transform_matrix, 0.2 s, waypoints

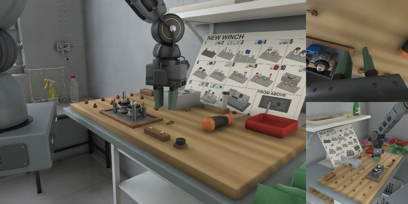R 466 -40 71, 0 1 -100, 72 -69 -1, 26. Camera 234 -589 219, 33 92 -24, 94 -34 0
matrix: 0.691 0.723 -0.005 0.466 0.723 -0.691 0.010 -0.040 0.004 -0.010 -1.000 0.071; gripper: 0.026

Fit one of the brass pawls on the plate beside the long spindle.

matrix: 0.774 0.633 0.003 0.482 0.633 -0.774 0.005 -0.051 0.006 -0.002 -1.000 0.056
